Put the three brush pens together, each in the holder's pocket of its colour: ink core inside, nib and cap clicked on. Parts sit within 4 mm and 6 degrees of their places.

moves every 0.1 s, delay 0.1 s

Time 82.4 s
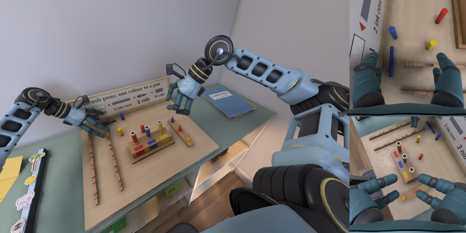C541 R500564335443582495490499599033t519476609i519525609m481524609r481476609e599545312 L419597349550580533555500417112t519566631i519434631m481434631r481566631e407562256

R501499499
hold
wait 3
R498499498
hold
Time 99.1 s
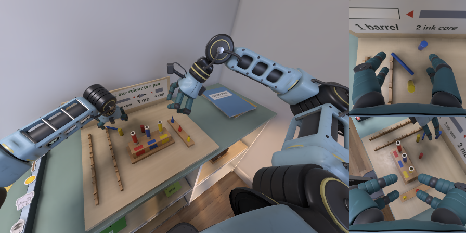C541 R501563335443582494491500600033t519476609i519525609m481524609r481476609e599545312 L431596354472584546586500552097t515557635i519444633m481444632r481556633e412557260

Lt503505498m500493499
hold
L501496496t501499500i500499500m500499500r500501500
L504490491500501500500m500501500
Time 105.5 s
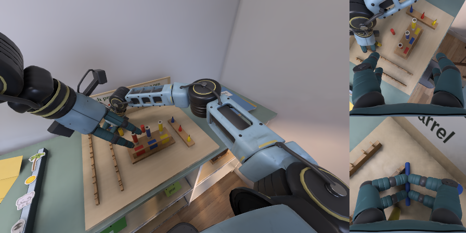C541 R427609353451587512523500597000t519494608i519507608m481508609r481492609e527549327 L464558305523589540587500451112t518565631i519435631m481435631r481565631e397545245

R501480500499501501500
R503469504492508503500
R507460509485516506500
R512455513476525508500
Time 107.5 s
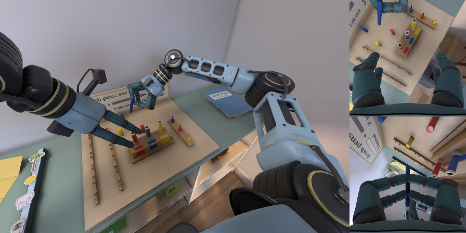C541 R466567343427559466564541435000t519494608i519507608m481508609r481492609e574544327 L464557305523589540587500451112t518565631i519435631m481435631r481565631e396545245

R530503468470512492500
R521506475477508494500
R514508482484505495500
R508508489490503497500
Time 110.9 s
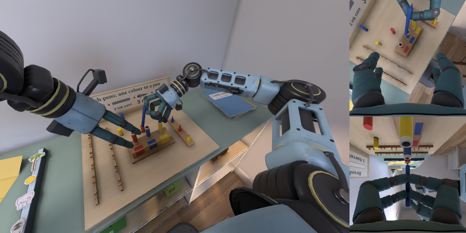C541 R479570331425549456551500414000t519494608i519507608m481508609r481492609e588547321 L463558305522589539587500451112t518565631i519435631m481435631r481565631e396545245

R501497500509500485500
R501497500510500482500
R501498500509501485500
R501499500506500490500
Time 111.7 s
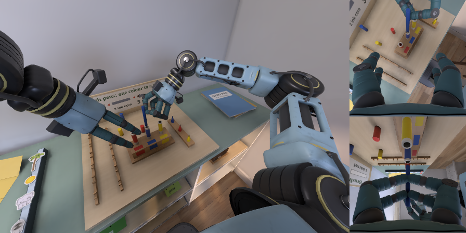C541 R480570331437568462551500414000t519494608i519507608m481508609r481492609e584541322 L463558305522589539587500451112t518565631i519435631m481435631r481565631e396545245

hold
R500502498501500498500
R500506498502500496500
R500509498
R500511498
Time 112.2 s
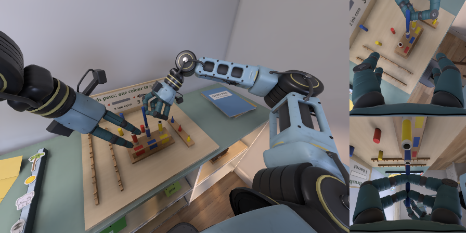C541 R480571331439570463551500414000t519494608i519507608m481508609r481492609e584541323 L463558305522589539587500451112t518565631i519435631m481435631r481565631e396545245

R500518499
R500525499
R500529499
R501529499
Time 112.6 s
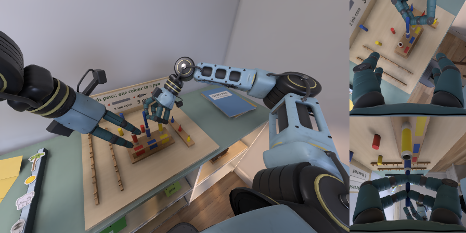C541 R480577331440571464552500414000t519494608i519507608m481508609r481492609e584542323 L463558305522589539587500451112t518565631i519435631m481435631r481565631e396545245

R501521499
hold
hold
hold
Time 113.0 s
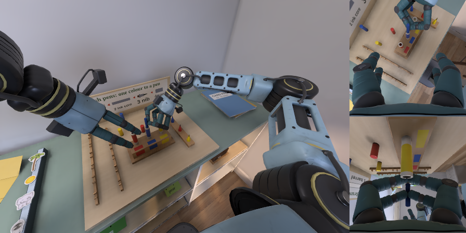C541 R480584331440571464551500414000t519494608i519507608m481508609r481492609e584545323 L463558305522589539587500451112t518565631i519435631m481435631r481565631e396545245

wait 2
Rt500497500i500502500m500501499r500499499
Rt500491501i500508501m500507500r500493500
Rt500487501i500512501m500511500r500489500
Rr500490501
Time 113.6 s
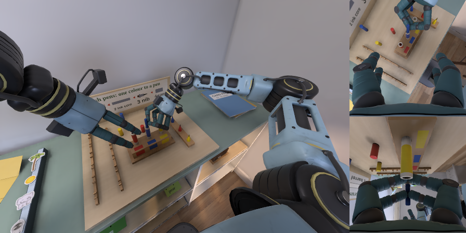C541 R480584331440571464551500414000t519492608i519508608m481509609r481491609e584545323 L463558305522589539587500451112t518565631i519435631m481435631r481565631e396545245

Rm500507500r500493500
Ri500503500
hold
hold
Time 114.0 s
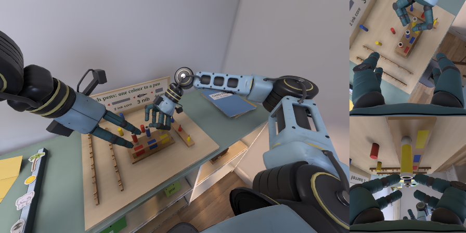C541 R480584331440571464551500414023t519480609i519520609m481520609r481480609e584545323 L463558305522589539587500451112t518565631i519435631m481435631r481565631e396545245

R501495500
R503489501
R505481502e502493498
R506475502e501491498
R505476501
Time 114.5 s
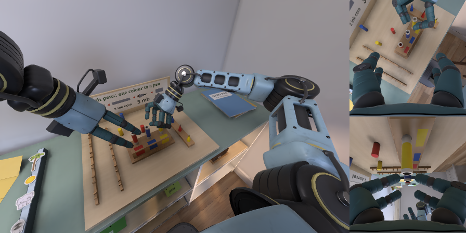C541 R480582332440571464551500414023t519480609i519520609m481520609r481480609e585544323 L463558305522589539587500451112t518565631i519435631m481435631r481565631e396545245

R503481501
R502488500
hold
hold
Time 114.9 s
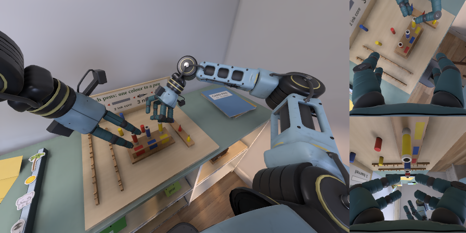C541 R482575333440571464551500414023t519480609i519520609m481520609r481480609e585542322 L463558305522589539587500451112t518565631i519435631m481435631r481565631e396545245

hold
hold
Rt500498503i500502503m500502503r500498503
Rt500489513i500511513m500511513r500489513
Rt500474520i500528521m500528521r500472521
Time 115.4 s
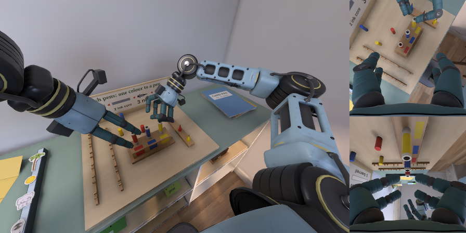C541 R482574333440571464551500414026t519479611i519521611m481521611r481479610e585542322 L463558305522589539587500451112t518565631i519435631m481435631r481565631e396545245

Rt500464518i500539519m500539519r500461519
Rt500466509i500535510m500534510r500466510
Ri500523502m500523502r500477502
Rt500490500
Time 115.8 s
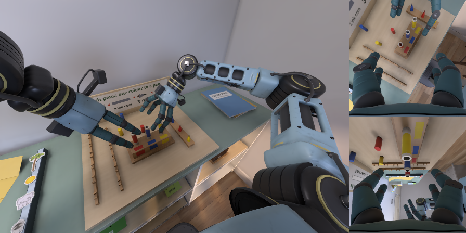C541 R482574333440571464551500414103t519440632i519559632m481559631r481441631e585542322 L463558305522589539587500451112t518565631i519435631m481435631r481565631e396545245

Rt500497500
Rm500501500r500499500
R503499500502499500500t500512500i500488500m500487500r500513500
R508498504505497502500
R514497508512492504500t500510499i500488500m500488500r500512500
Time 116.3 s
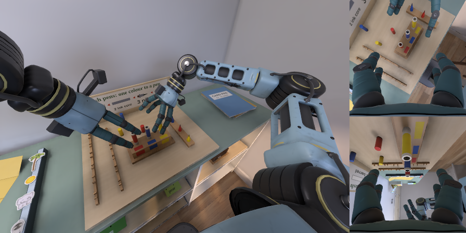C541 R482574333440571464552500414111t519437632i519564631m481564631r481436631e585542322 L463558305522589539587500451112t518565631i519435631m481435631r481565631e396545245

R520495513521486507500t500510500i500489500m500489500r500511500
R524495516531479508500t500511500i500489500m500488500r500512500
R525494518538473509500t500512500i500489500m500488500r500512500
R525496517543469509500t500511500i500489500m500488500r500512500
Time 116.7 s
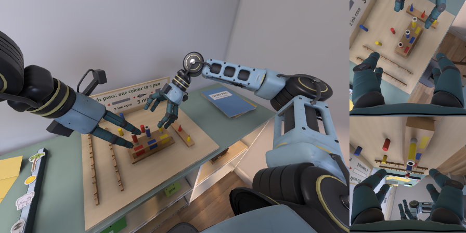C541 R488574337440574470561518423081t519452632i519549631m481548631r481452631e589543320 L463558305522589539587500451112t518565631i519435631m481435631r481565631e396545245

R523497516545467508500t500511500i500489500m500488500r500512500
R522500514546466505500t500512500i500489500m500488500r500512500
R521502512546465503500t500510500i500488500m500489500r500510500
R519506510545464500500t500503499i500495499m500495499r500505499
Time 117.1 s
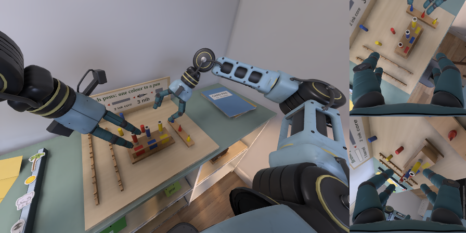C541 R495573343440579486578552465054t519466631i519536631m481535631r481466631e595545316 L463558305522589539587500451112t518565631i519435631m481435631r481565631e396545245

R518509509545463498500t500506498i500490498m500490498r500510498
R518514507545463496500t500502500i500498500m500498500r500502500
R517518506544463493500t500505499i500494499m500494499r500506499
R516522505543464491500t500499501i500500501m500502501r500498501
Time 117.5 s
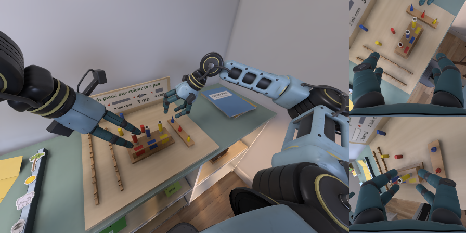C541 R501576346443582503580555524038t519473630i519527630m481526630r481474630e600548312 L463558305522589539587500451112t518565631i519435631m481435631r481565631e396545245

R515526503541465489500
R513528502537468489500
R510529501531472489500i500501500
R507526500524479491500
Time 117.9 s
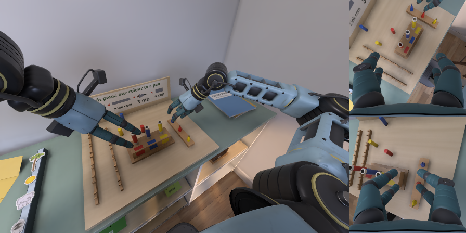C541 R506583349447583520566525571038t519472631i519527631m481527631r481473631e604551307 L463558305522589539587500451112t518565631i519435631m481435631r481565631e396545245

R503522499516485493500
R501515499510491495500
R500510499505495497500
R500506499
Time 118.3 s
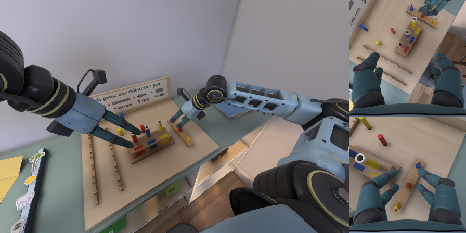C542 R506591347450582527550502586039t519472631i519527631m481527631r481473631e604553303 L462558302522589539587500451112t518565631i519435631m481435631r481565631e395546242

R500503499502499500500
hold
hold
R500500499500500500500
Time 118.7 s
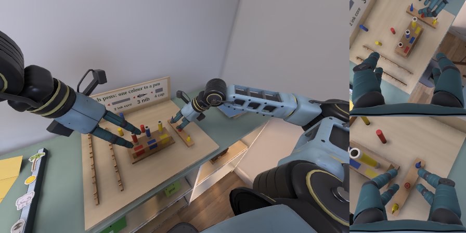C541 R508593349450582529549500587039t519472631i519527631m481527631r481473631e606553305 L463558305522589539587500451112t518565631i519435631m481435631r481565631e396545245

hold
hold
hold
R498505498t500505500i500495500m500495500r500505500
R497512498
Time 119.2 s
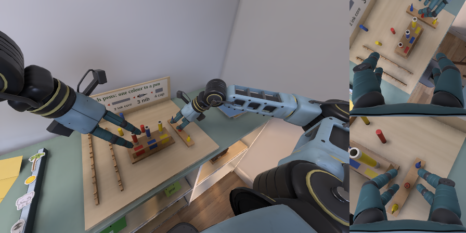C541 R508593349450582529549500587039t519472631i519527631m481527631r481473631e606553305 L463558305522589539587500451112t518565631i519435631m481435631r481565631e396545245

R497517499499499500500t500505500i500495500m500495500r500505500
R498519499t500505500i500495500m500495500r500505500
R499515499t500505500i500495500m500495500r500505500
R499511498t500505500i500495500m500495500r500505500
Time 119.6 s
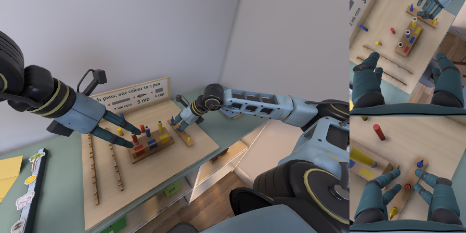C541 R507597349450582528549500587028t519478631i519522631m481522631r481478631e606553305 L463558305522589539587500451112t518565631i519435631m481435631r481565631e396545245

Rt500505500i500495500m500495500r500505500
R500503498t500505500i500495500m500495500r500505500
R500501499t500505500i500495500m500495500r500505500
R500500499t500505500i500495500m500495500r500505500
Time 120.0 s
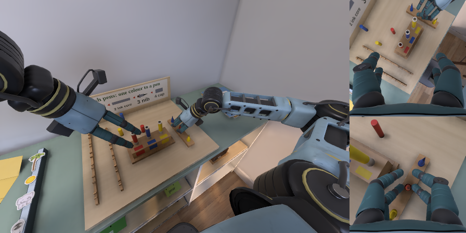C541 R507600349450582527548501588016t519484631i519516631m481516631r481484631e606553305 L463558305522589539587500451112t518565631i519435631m481435631r481565631e396545245

Rt500505500i500495500m500495500r500505500
Rt500505500i500495500m500495500r500505500
Rt500505500i500495500m500500499r500500499
Rt500505500i500495500m500500499r500500499
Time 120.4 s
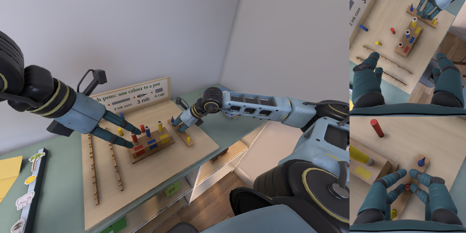C541 R507600349450582527548501588003t519491631i519510631m481512632r481488632e606553305 L463558305522589539587500451112t518565631i519435631m481435631r481565631e396545245

Rt500504500i500495500
Rt500502499i500498499m500495499r500505499
Rt500505497i500492496m500489497r500511497
Rt500502498i500496497m500493498r500507498
hold
Rt500502499
hold
R500497499
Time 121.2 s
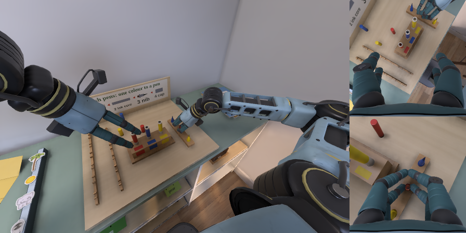C541 R507600349450582527548501588000t519494631i519507630m481512631r481488631e606553305 L463558305522589539587500451112t518565631i519435631m481435631r481565631e396545245

R500494499
R500488499
R498481499
R489470502500497499500
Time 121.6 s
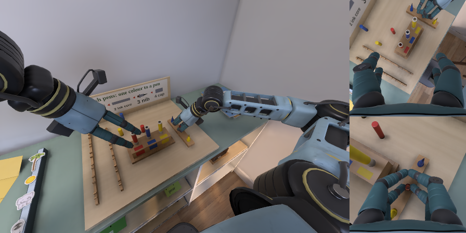C541 R507599349450582527548501587000t519494631i519507630m481512631r481488631e606553305 L463558305522589539587500451112t518565631i519435631m481435631r481565631e396545245

R478460505500494499500
R463453507500490499500
R451451505500487499500
R443452498500484499500
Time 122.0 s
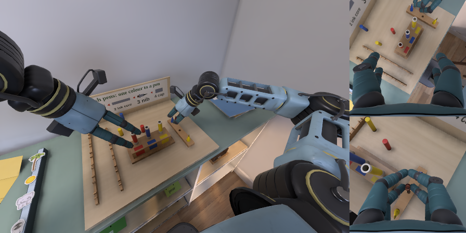C542 R500589348449583524543500590000t519494631i519507630m481512631r481488631e600551309 L462558302521589540587500452112t518565631i519435631m481435631r481565631e395545242

R440454488500482500500e449477534
R442460474500481500500e452477527
R446466461501480501500
R455475449501480501500t500502499i500497499
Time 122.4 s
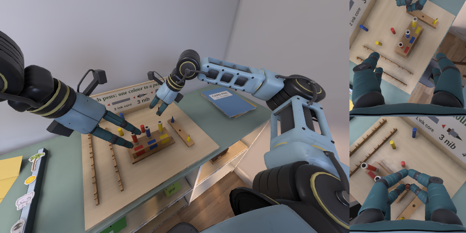C541 R482573347446583513525500597000t519494631i519507630m481512631r481488631e586544322 L463558305522589539587500451112t518565631i519435631m481435631r481565631e396545245

R463485443500481502500
R473494444500484502500
R480502451500488502500
R487507464500491501500 L500500499
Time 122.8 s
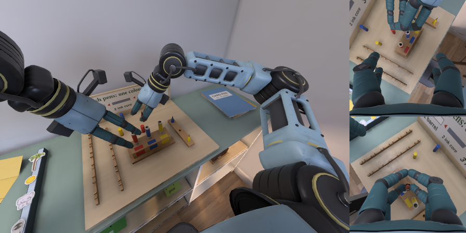C541 R471569331444583503505500600000t519494630i519507630m481512631r481488631e577540326 L463558305522589539587500451112t518565631i519435631m481435631r481565631e397545245

R490509475
R494508486
R496506493499498500500
hold
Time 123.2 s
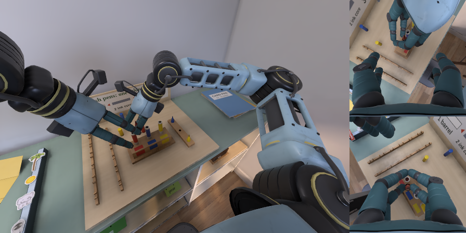C541 R467571323443582500499500600000t519494630i519507630m481512631r481488631e574540327 L463558305522589539587500451112t518565631i519435631m481435631r481565631e396545245

R499501498
hold
hold
R493501498
R487502498
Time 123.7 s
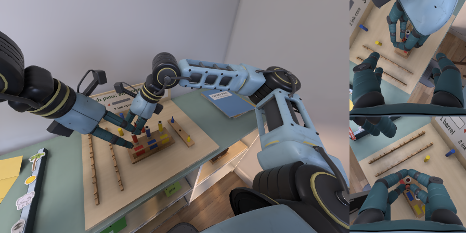C541 R467572323443582498498501600000t519494630i519507630m481512631r481488631e573540327 L463558305522589539587500451112t518565631i519435631m481435631r481565631e396545245

R484503498
R486503499
R492503498
R496503499
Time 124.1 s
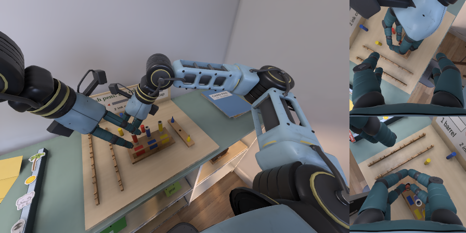C541 R463573322443582498498501600000t519494630i519507630m481512631r481488631e569540328 L463558305522589539587500451112t518565631i519435631m481435631r481565631e396545245

R499503499
R500504499
R500504499
R500504499e501497499
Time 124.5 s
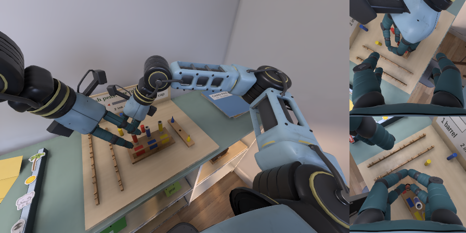C541 R462574322443582498498501600000t519494630i519507630m481512631r481488631e568540329 L463558305522589539587500451112t518565631i519435631m481435631r481565631e396545245

Re501499500
Rr500505498
R500502499m500494498
hold
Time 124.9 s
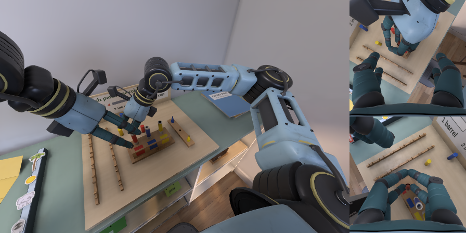C542 R460575320443582498497501600000t519494630i519507630m481512631r481489631e567540327 L462558302522589540587500451112t518565631i519435631m481435631r481565631e395545242

hold
R500498499
R501494499
R504492499
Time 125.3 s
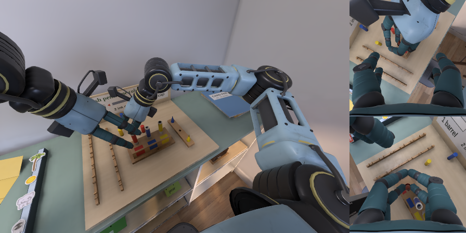C542 R460575320443582498497501600000t519494630i519507630m481512631r481488631e567541327 L462558302522589540587500452112t518565631i519435631m481435631r481565631e395546242

R508491499
R511492499
R511495499
R509498499
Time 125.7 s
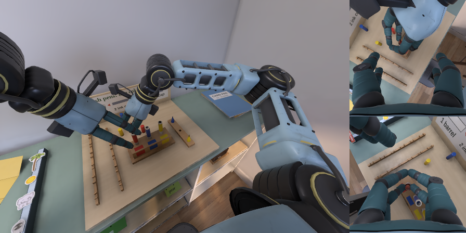C541 R464572322443582499498501600000t519494630i519507630m481512631r481488631e570540328 L463558305522589539587500451112t518565631i519435631m481435631r481565631e397545245

R506499499
R504500499
hold
hold
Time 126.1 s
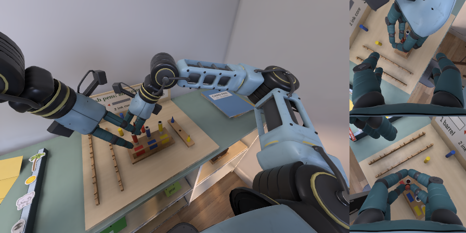C541 R466572323443582498498501600000t519494630i519507630m481512631r481488631e572540327 L463558305522589539587500451112t518565631i519435631m481435631r481565631e396545245

hold
hold
R495500499
R491501500
R489502500
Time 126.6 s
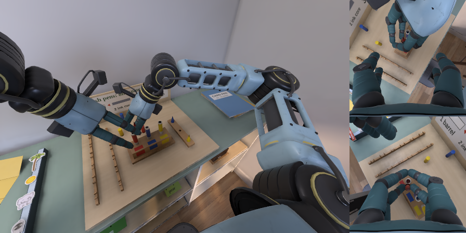C541 R466572323443582498498501600000t519494630i519507630m481512631r481488631e572540327 L463558305522589539587500451112t518565631i519435631m481435631r481565631e396545245

R490503500
R494503499
R497503499
R499503499
